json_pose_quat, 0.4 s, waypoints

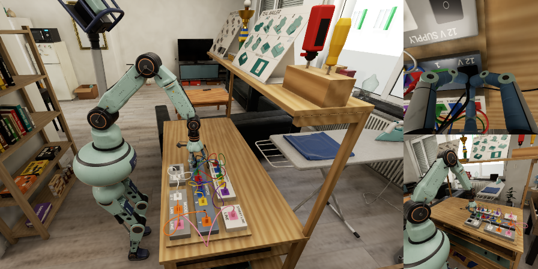R 460 -103 885, 3 -6 -100, 64 77 -3, 7, tips 0 -14 132, 6 3 130, -12 6 132. Base. Camera 358 -977 1580, 13 86 -50, 99 -15 0
{"arm": {"position": [0.460, -0.103, 0.885], "rotation": [0.023, 0.339, 0.940, -0.025], "gripper": 0.007, "thumb": [0.000, -0.014, 0.132], "index": [0.006, 0.003, 0.130], "middle": [-0.012, 0.006, 0.132]}, "base": [0.000, 0.000, 0.000]}

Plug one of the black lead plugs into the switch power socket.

{"arm": {"position": [0.460, -0.102, 0.880], "rotation": [0.020, 0.339, 0.940, -0.025], "gripper": 0.000, "thumb": [0.000, 0.002, 0.121], "index": [-0.007, -0.005, 0.118], "middle": [0.007, -0.008, 0.114]}}
